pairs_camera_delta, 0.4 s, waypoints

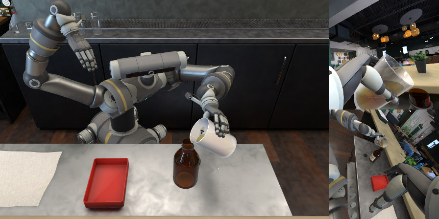R -294 -179 963, 0 78 62, 70 44 -55, 81, tips 13 -10 103, 18 89 104, 3 90 105, -11 90 102, -24 88 86. L 149 81 848, -27 92 -29, -47 14 87, 81, tips 11 13 102, 18 -90 104, 4 -86 106, -10 -85 103, -23 -88 85. Camera 838, 0 -78 -62

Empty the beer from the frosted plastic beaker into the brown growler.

R: position x=+0 y=-1 z=+0 rotation rx=-0.2 ry=+0.0 rz=-0.1 | L: position x=+0 y=-1 z=-1 rotation rx=-0.1 ry=+0.1 rz=-0.1 grip=-8 thumb thumb_x=+3 thumb_y=-50 thumb_z=+1 index index_x=-2 index_y=+24 index_z=+4 middle middle_x=+1 middle_y=+17 middle_z=-1 ring ring_x=-1 ring_y=+5 ring_z=+1 little little_x=+0 little_y=+1 little_z=+0
